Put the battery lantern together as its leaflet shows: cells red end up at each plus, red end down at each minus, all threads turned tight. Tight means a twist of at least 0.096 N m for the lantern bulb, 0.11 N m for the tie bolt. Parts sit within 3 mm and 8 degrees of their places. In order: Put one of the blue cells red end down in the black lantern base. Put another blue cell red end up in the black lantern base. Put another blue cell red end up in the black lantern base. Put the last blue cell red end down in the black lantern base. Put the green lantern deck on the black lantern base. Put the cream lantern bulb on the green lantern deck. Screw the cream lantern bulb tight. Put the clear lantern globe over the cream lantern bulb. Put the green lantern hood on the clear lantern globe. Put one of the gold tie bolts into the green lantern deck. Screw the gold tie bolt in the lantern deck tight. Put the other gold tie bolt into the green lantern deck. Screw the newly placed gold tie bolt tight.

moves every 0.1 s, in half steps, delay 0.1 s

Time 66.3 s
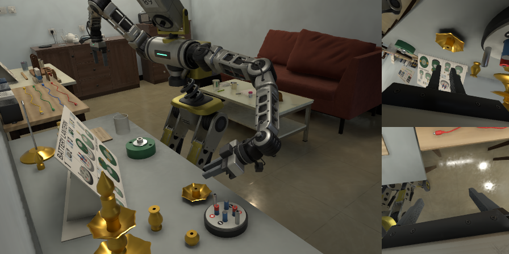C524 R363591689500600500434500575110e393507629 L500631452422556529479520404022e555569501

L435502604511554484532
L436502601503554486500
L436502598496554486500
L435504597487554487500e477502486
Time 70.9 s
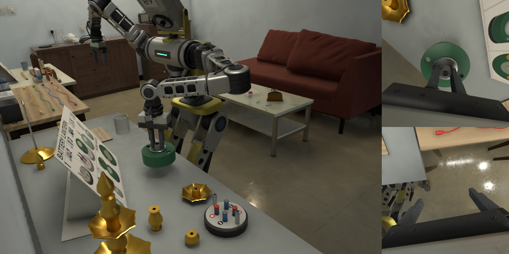C524 R363591689500600500434500575110e392507629 L463631494500600500405500532024e533570489

L563482397498518501500
L563482397497518499500
L563482397499518498500
L562484398500518500500
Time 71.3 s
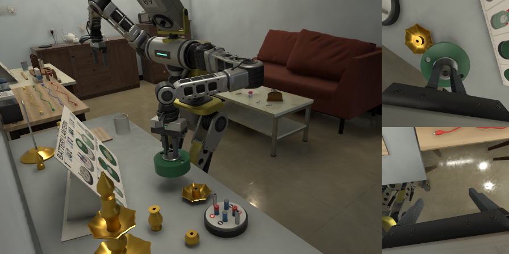C524 R363591689500600500434500575110e392507629 L477627471500600500410500544024e544567494

L563484397500518500500
L563482397499518498500
L561482401497518499500
L554484410497516499500
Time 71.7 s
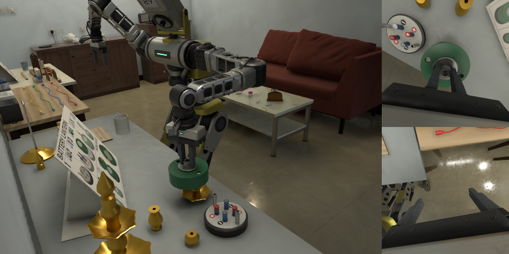C524 R363591689500600500434500575110e392507629 L491623448500600501417499556024e546566495

Re501500502 L546488422497512499500e476494489
L532490445499510498500
L520492464500508500500
L508498483
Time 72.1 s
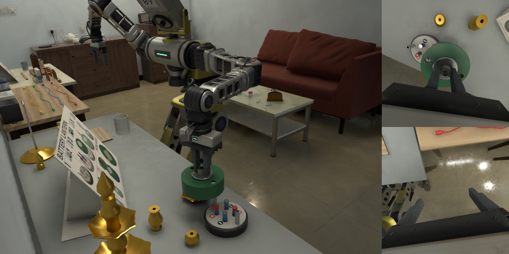C524 R363591689500600500434500575110e393507630 L501621433500600501422500563024e542566493

hold
hold
hold
hold
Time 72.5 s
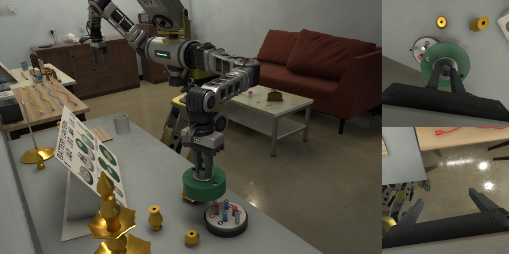C524 R363591689500600500434500575110e393507630 L501621432500600500423499564024e541566492

L518502487
L535504473499500498500
L551508464
L557512460497500499500
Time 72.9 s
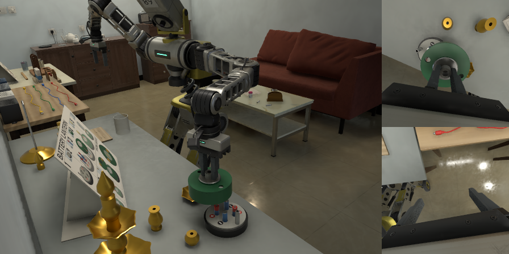C524 R363591689500600500434500575110e393507630 L507622428500600500423500564024e540566492

L545520467
L527526479
L511534491
L503540498
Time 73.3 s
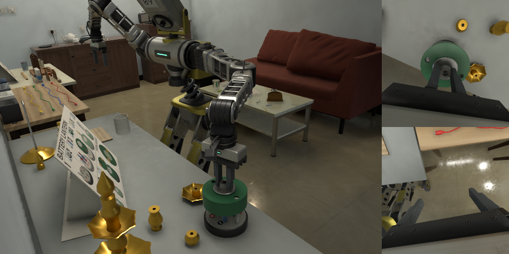C524 R363591689500600500434500575110e393507630 L515627422500600499423501564024e537567491

L500538500
L500530500
L500516500
L500504500
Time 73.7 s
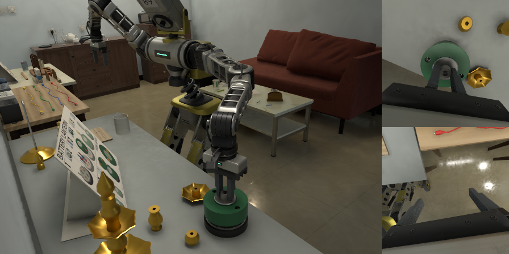C524 R363591689500600500434500575110e393507630 L515634422500600499423501564024e536570491

hold
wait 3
L500504500
L500508500
L500510500
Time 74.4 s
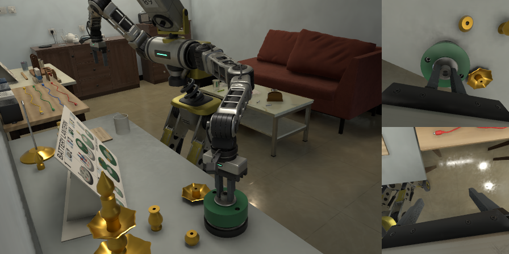C524 R363591689500600500434500575110e393507630 L515635422500600499423501564024e536570491

L500510500
L500510500501500502500
L500510500501500502522
L500506500
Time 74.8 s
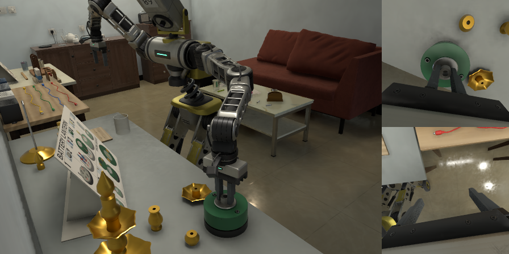C524 R363591689500600500434500575110e393507630 L515638422500600500423500564024e535571490

hold
hold
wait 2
L498476501
L493450504
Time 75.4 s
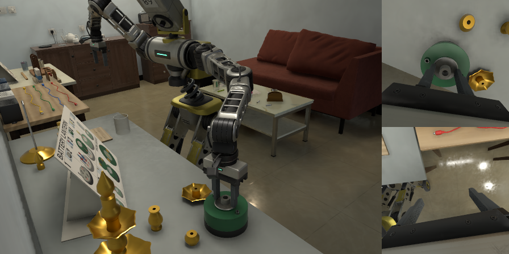C524 R363591689500600500434500575110e393507630 L515638422500600500423500564046e535571490

L472430515500504500500
L446420527502510499500
L430416534502512499500
L424416538500512500500
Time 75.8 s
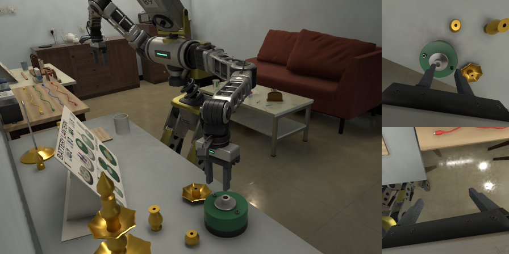C524 R363591689500600500434500575110e393507630 L509624425500600500425500567046e538567491

L423416539500512500500
L421418540502512499500
L420418538502512499500e464472492
L420418538500512500500
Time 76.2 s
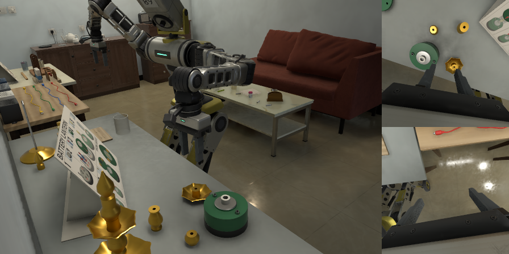C524 R363591689500600500434500575110e393507630 L492605433500600499432501573046e535563490

L422418537500512500500
L424420538502514499500
L431428533503512501500
L441440530503510501500e456460501
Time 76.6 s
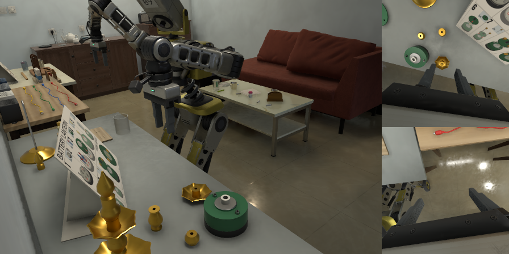C524 R363591689500600500434500575110e393507629 L474586441501600499439501579046e524556488

L457456522500506500500e469460503
L472472512500504500500e483468506
L487488506e490486504
hold
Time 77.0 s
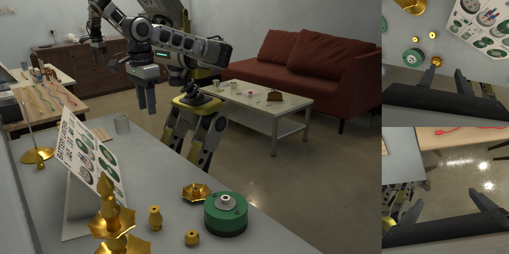C524 R363591689500600500434500575110e393507630 L464576447500600500444500583046e516547488

hold
hold
B500500499
B500500494
B499500485
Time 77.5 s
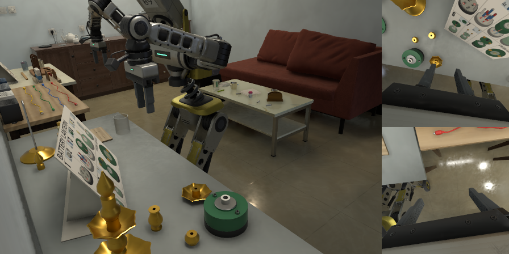C524 R363591689500600500434500575110e393507630 L464576447500600500444500583046e516548488

B499500475
R501500502 L498498501 B499500465
R501500502 L497500499 B498500455
L497500500 B497500446
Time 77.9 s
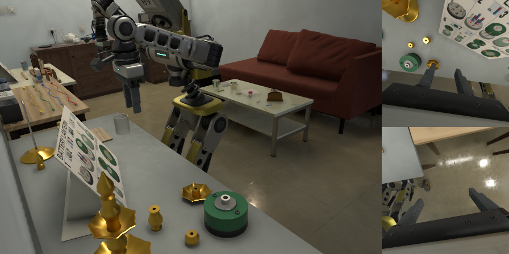C524 R369591698500600500440500580110e395507636 L452576449500600500450500587046e507547486

B497500439
R501500502 L498500501 B498500434
L499500501 B498500429
B497500425
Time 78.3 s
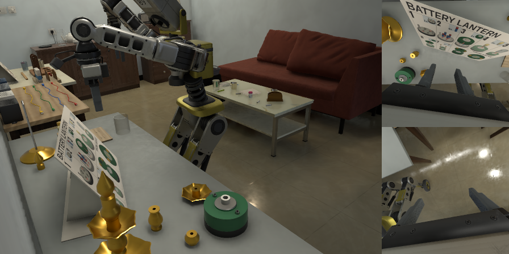C524 R388591718500600500456500590110e402507653 L423576458500600500467500594046e484547485

B496501423
R502500501 B497501423
B497500424
B497500426
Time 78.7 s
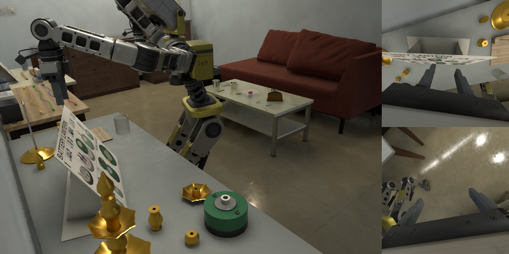C524 R418591738500600500478500598110e415507672 L390576478501600500490500600046e456547489

B497500430
R500500500 B498500436
B498500442
B498500450
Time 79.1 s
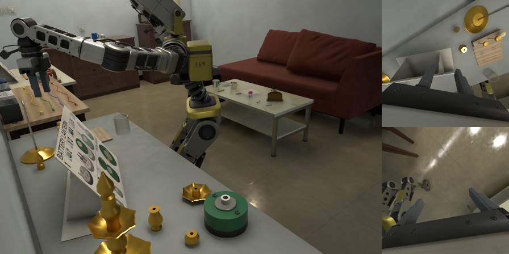C524 R448591751499600500500500600110e431507687 L365576502501600500512500599046e431547499

R500500500 B498500458
L500500498 B499500468
R498500500 B499500478
L500500498 B499500489
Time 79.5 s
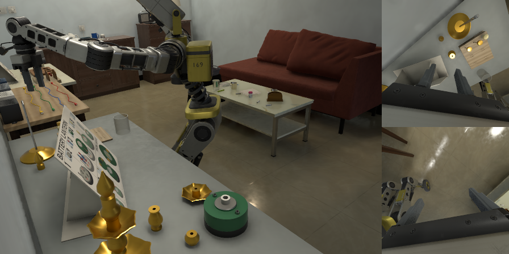C524 R467591755499600500513500599110e443507694 L352576519501600500525500597046e417547508

R496500497 L503500496
hold
hold
R502500502
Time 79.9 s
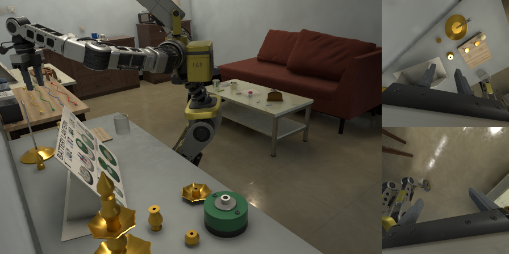C524 R470591755500600500515500599110e444507694 L350576521501600500527500596046e416547509

hold
hold
hold
L496512514500486500508
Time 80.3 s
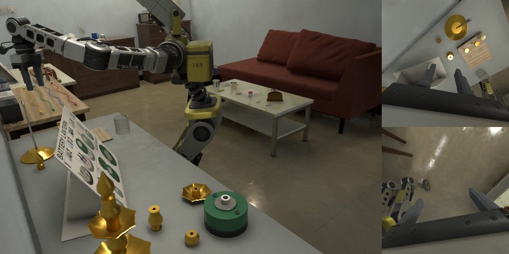C524 R470591755500600500515500599110e444507694 L350576521501600500527500596046e416547509

L494528529500470500500
L489546545500452500500
L485558558500436500500
L482566566500430500500
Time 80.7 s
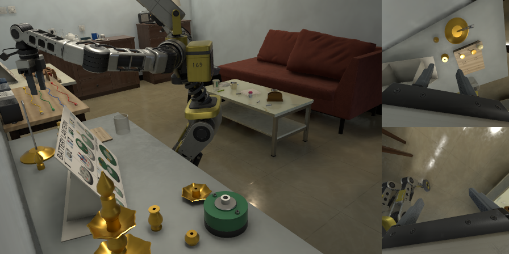C524 R470591755500600500515500599110e444507694 L349583529500600500499500600054e415550509

L482568566500428500500
L482566566500426500500
L482566568500426500500
L484568568500426502500
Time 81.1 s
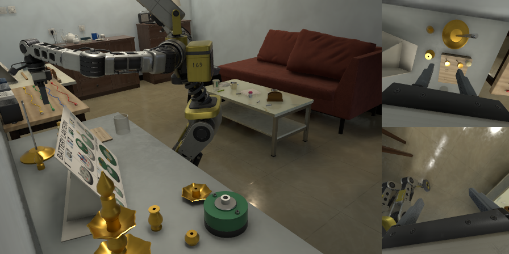C524 R470591755500600500515500599110e444507694 L344598544501600500446500584054e410555514

L484568568500426502500
L482566566500426500500
L482566566500426500500
L484566568500426500500e477522547
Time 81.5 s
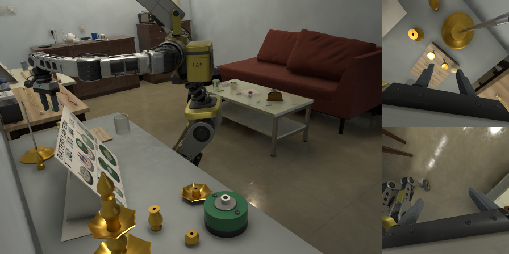C524 R470591755500600500515500599110e444507694 L341613559500600500409501542054e404561522

L484564566500428500500e476520551
L485560558500436502500
L487554547500448502500
L492542527502468500500
